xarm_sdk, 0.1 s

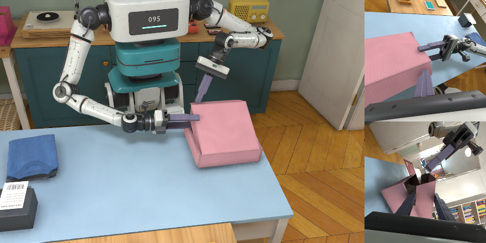R 431 87 877, 17 98 -5, 46 -3 89, 56. L 355 128 923, 29 -48 -83, -37 -86 36, 0. Base. Camera 1492 -381 1788, -73 29 -62, 33 94 4
right.set_servo_cartesian([430.9, 87.3, 876.9, 93.3, -27.2, 168.7])
right.set_gripper_position(375)
left.set_servo_cartesian([355.0, 127.9, 922.5, 156.3, -25.1, -12.7])
left.set_gripper_position(0)
base.move(0.0, 0.0, 0.0)

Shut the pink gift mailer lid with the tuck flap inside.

right.set_servo_cartesian([432.6, 87.9, 881.3, 92.8, -28.6, 168.6])
right.set_gripper_position(352)
left.set_servo_cartesian([351.0, 128.3, 916.8, 156.3, -23.3, -13.3])
left.set_gripper_position(28)
base.move(0.0, -0.1, 0.0)
